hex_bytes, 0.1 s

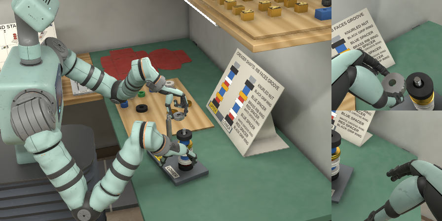R -12 799 1093, -5 94 34, 99 0 14, 81, tips 13 -10 103, 18 89 104, 3 90 105. L 3 750 1307, 12 93 -35, -95 1 -31, 22, tips 13 -14 104, 13 -59 105, 5 -37 53. Base. Camera 1765, -3 49 87, 100 6 0

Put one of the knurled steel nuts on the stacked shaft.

8008008008008008000008008008008008008008008008008267FA80F800800800EBC800800800800800800800800800800800800
